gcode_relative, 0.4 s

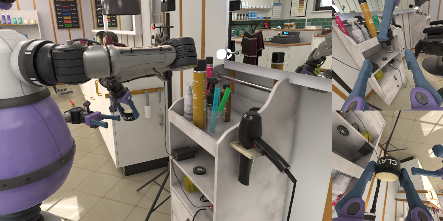R 431 -228 879, 47 -11 -87, 22 97 0, 58. L 448 -125 829, -14 -99 0, -99 14 0, 82. Camera -551 -704 1246, 91 28 -31, 29 -96 -3

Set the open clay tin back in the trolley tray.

T1 G91 G1 X-21.4 Y-91.9 Z5.9 A0.4 B-0.1 C-8.4 S47.7
T2 G91 G1 X4.8 Y39.0 Z-4.0
